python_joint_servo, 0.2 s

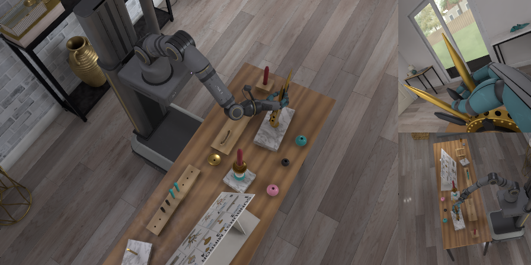R joints 9 46 1 91 -73 -59 119, 620 118 978, 6 96 -28, 100 -5 5, 12, tips 12 27 105, 18 51 106, 3 51 105. Torso joints 538. Base. Camera 851 -629 2103, -33 34 -88, 83 55 -10
arm.servo_j([0.151, 0.802, 0.019, 1.590, -1.267, -1.031, 2.078])
arm.gripper.move(0.012)
arm.move_thumb(0.012, 0.027, 0.105)
arm.move_index(0.018, 0.051, 0.106)
arm.move_middle(0.003, 0.051, 0.105)
torso.move(0.538)
base.move(0.000, 0.000, 0.000)

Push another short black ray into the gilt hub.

arm.servo_j([0.150, 0.791, 0.018, 1.593, -1.270, -1.028, 2.087])
arm.gripper.move(0.020)
arm.move_thumb(0.012, 0.022, 0.105)
arm.move_index(0.018, 0.056, 0.106)
arm.move_middle(0.003, 0.056, 0.105)
base.move(0.000, 0.000, 0.001)
